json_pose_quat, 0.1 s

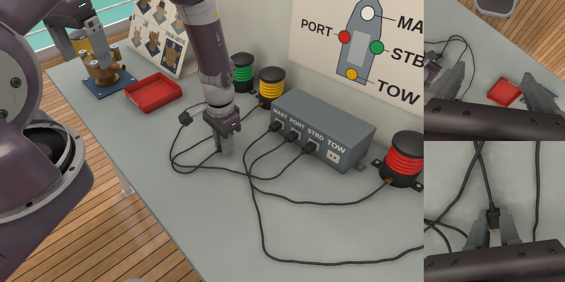R 465 -198 906, 0 1 -100, 47 88 0, 21. L 349 38 1188, 0 0 -100, 0 100 0, 94. Base. Camera -13 -471 1459, 61 39 -69, 46 -88 -10
{"right": {"position": [0.465, -0.198, 0.906], "rotation": [0.002, -0.244, -0.970, -0.003], "gripper": 0.021}, "left": {"position": [0.349, 0.038, 1.188], "rotation": [0.001, 0.000, -1.000, -0.001], "gripper": 0.094}, "base": [0.000, 0.000, 0.000]}

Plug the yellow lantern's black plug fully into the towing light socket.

{"right": {"position": [0.480, -0.207, 0.938], "rotation": [0.003, -0.240, -0.971, -0.003], "gripper": 0.011}}
